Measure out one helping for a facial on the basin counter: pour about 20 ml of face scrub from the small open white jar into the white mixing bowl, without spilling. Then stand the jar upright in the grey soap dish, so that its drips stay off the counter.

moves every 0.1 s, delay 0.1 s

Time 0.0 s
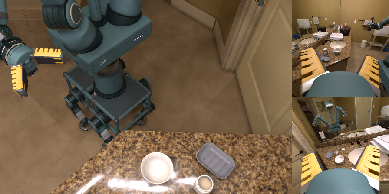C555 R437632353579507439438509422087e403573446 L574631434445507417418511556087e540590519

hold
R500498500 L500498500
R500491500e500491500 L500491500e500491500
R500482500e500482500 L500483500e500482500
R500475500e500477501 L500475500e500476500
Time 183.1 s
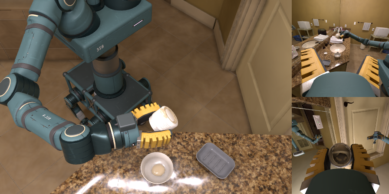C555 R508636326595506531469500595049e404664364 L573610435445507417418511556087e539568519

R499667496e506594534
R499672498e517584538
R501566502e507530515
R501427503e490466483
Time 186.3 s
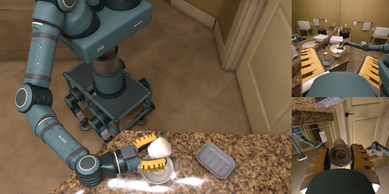C555 R508687326595503531469499595049e407691375 L573610434445507417418511556087e539569519

R498325500e487407461
R499355502e498419472
R502476501
R501605499
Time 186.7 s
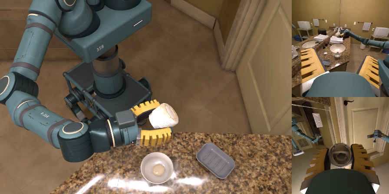C555 R508633326595506531469500595049e404662364 L573610435445507417418511556087e539568519

R499673496e508595537
R499657499e518576535
R501540503e505519509
R501401502e487453477
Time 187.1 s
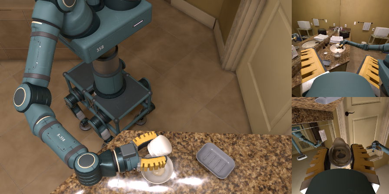C555 R508691326595503531469499595049e408692375 L573610434445507417418511556087e539569519

R499329500e485409460
R499339502e497409468
R501451501e500473491
R501582499e499550517
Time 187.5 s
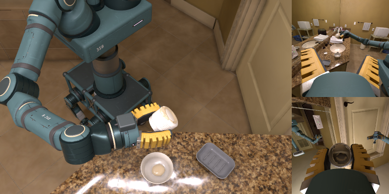C555 R508635326595506531469500595049e404664364 L573610435445507417418511556087e539568519

R499666496e506595534
R499675498e518586538
R501568502e508531515
R501422502e490463482
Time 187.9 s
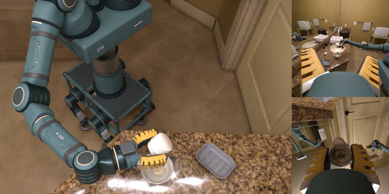C555 R508685325595504531469500595049e407690375 L573610434445507417418511556087e539569519

R499336501e484416462
R499330502e495405466
R501422501e501457485
R501559500e499536512
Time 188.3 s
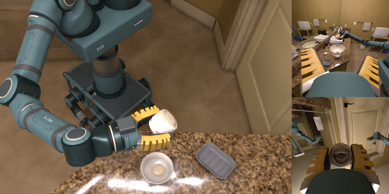C555 R508638326595506531469500595049e404665364 L573610435445507417418511556087e539568519

R499657497e503590532
R498681497e516590539
R501590501
R502453503
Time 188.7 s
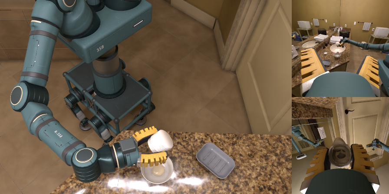C555 R508681325595504531469500595049e407688374 L573610434445507417418511556087e539568519

R500348501e484425465
R498325502e493406464
R500400502
R501532500
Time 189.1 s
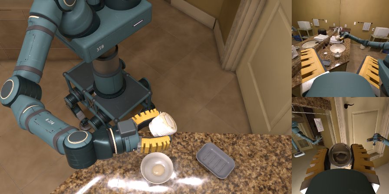C555 R508641326595506531469500595049e404667365 L573610435445507417418511556087e539568519

R500640496
R498682496e514594539
R500617501
R502482504
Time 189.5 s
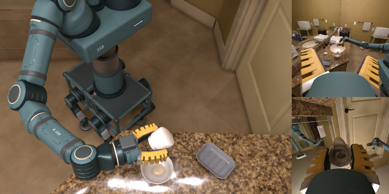C555 R508677325595504531469500595049e406686373 L573610434445507417418511556087e539568519

R500396501
R498422502e491462482
R499479501
R502501499
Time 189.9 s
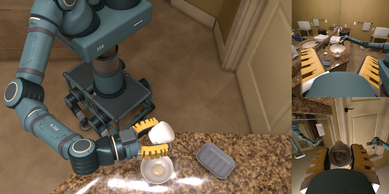C555 R508660327595506531469501595049e404678369 L573610435445507417418511556087e539568519

R501501499
hold
hold
hold
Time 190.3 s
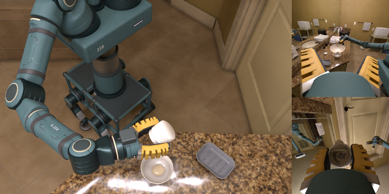C555 R508660327595505531469500595049e404679369 L573610435445507417418511556087e539568519

R501501499
hold
R500500500
hold
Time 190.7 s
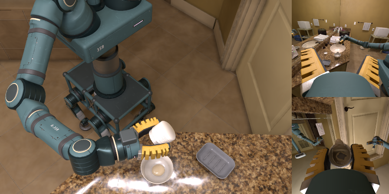C555 R508660326595505531469500595049e404679369 L574610434445507417418511556087e539568519

hold
hold
hold
hold
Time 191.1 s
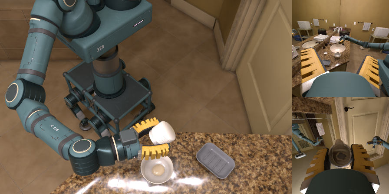C555 R508661326595505531469500595049e404679369 L574610434445507417418511556087e539568519

hold
hold
hold
hold
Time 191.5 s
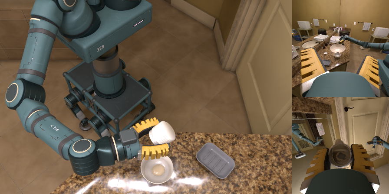C555 R508661326595505531469500595049e404679369 L574610434445507417418511556087e539568519

hold
hold
R499491500501500495500
R499483500503500490500
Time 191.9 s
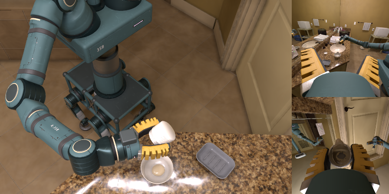C555 R508661326595505531469500595049e404679369 L574610434445507417418511556087e539568519

R499479500504500486500
R499480500505500483500
R499482499506500482500
R499484499506500481500
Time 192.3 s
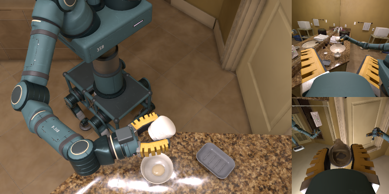C555 R508653326594487531469500595049e407684371 L574610434445507417418511556087e539568519

R499484500506500481500
R499485500506500481500
R499483500506500482500
R498494499505500484500
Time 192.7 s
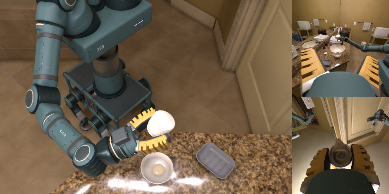C555 R507646326586456528469500595049e417693376 L574610434445507417418511556087e539568519

R499550499503500490500
R500611499e505527521
R500574500e492509507
R498460499e481478484
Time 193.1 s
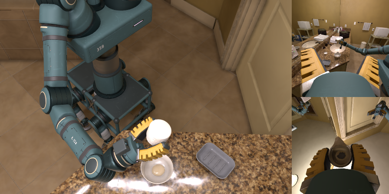C555 R507665326580445526469500595049e420702382 L574610435445507417418511556087e539568519

R500370501
R500340503e490435460
R501358502e513446469
R500460500e516496496
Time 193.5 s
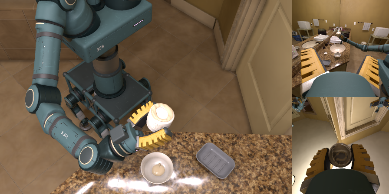C555 R507631325580446527469500595049e414686371 L573610435445507417418511556087e539568519

R500581499
R498646497
R500654499e506550536
R501608502e500521517
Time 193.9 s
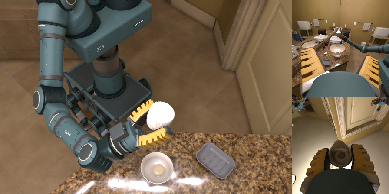C555 R507645325580445525470500595049e419696377 L573610434445507417418511556087e539569519

R500495502e489490493
R500394500
R500344501
R501340502e505434462
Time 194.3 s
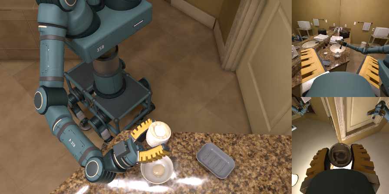C555 R507651325580446526469500595049e416695377 L574610434445507417418511556087e539568519

R501434502e517485490
R500555500e515543523
R498641496
R500656498e505555539
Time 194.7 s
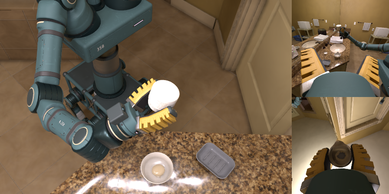C555 R507625326580446526469500595049e419687372 L574610435445507417417511555087e539569519

R501628502500499500500e498526520
R500519502e486493495
R500411500
R500351501e484442462
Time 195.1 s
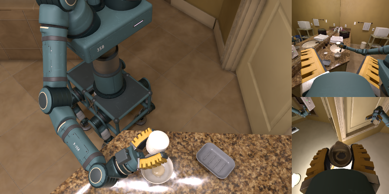C555 R507668325579444525469499595049e418701381 L574610434445507417417511555087e539569519

R500340502e504436463
Re518470483
R500524500
R499625496
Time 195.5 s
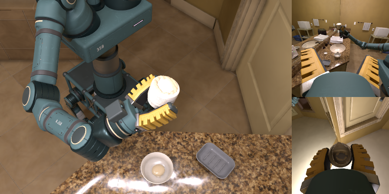C555 R507613326580447528468501595049e418679368 L574610435445507417418511556087e540568519

R499657497
R501650501e503538529
R501558503e491505505
R499437500
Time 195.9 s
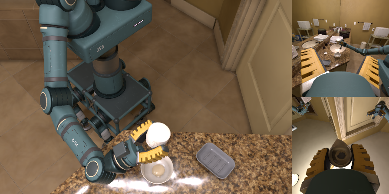C555 R507668326579445526469500595049e420702382 L574610434445507417418511556087e539568519

R500359500
R500336502e493432458
R501381502e513456474
R500499501e516517508
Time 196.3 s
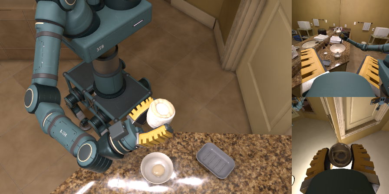C555 R507625325580446527468500595049e415683370 L573610435445507417418511556087e539568519

R499607497e512563536
R499654496e508568544
R501651500e503540530
R501578502e492510508
